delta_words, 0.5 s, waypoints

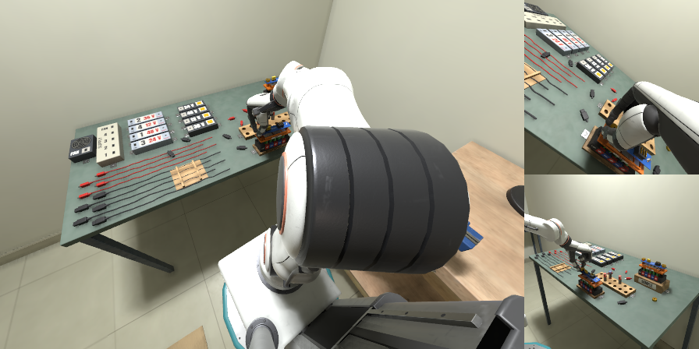R -17 472 579, -5 100 6, -55 -8 83, 0, tips 25 53 175, 25 79 176, 9 63 99, -14 58 89, -31 58 80. Base. Camera 589, 0 80 60, 100 0 0

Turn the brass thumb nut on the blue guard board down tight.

R right 7 down 3 away 5 tipaway 1 cw 1 tipright 1 open 10t483493501i510508501m500500500r500500500l500501499 B500499499
